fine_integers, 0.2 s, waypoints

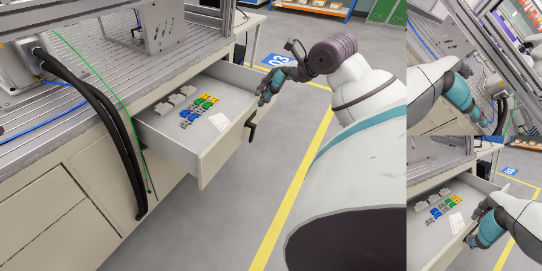R 427 -668 781, 37 35 -86, 45 -88 -16, 46, tips 21 25 153, 30 91 154, 5 91 154. L 674 -4 976, 61 -77 -19, -77 -63 9, 119, tips 21 13 152, 30 -130 154, 6 -130 154. Camera 236 -65 1193, 42 -57 -71, -81 -59 0
42669,-66766,78146,-27326,-5972,-6515,4600,2095,2483,15302,3011,9137,15418,549,9109,15424,67362,-423,97625,18812,-8083,14842,11900,2134,1348,15195,2993,-12955,15362,579,-13006,15449

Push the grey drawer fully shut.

39389,-65358,75373,-28002,-7440,-7598,4624,2109,2487,15302,3008,9143,15415,552,9030,15420,67374,-452,97609,18834,-8073,14846,11900,2133,1347,15195,2993,-12955,15362,579,-13005,15449
